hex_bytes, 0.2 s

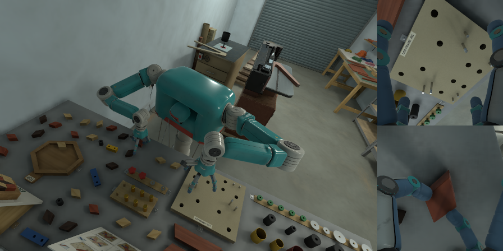R -128 872 760, -1 100 1, 99 1 -16, 27, tips 0 -21 111, 94 0 110, 0 20 110, -94 0 110. L 177 656 419, 0 100 -1, -81 0 58, 126, tips 0 73 123, 73 0 123, 0 -73 123, -73 0 123. Base. Camera 893, 13 66 74, 98 -19 0

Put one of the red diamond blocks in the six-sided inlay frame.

7D07C5664800800800E628008147F97E48008178007EC7F7820800818800800800800800800000800800800800800800800800800800800800800800800
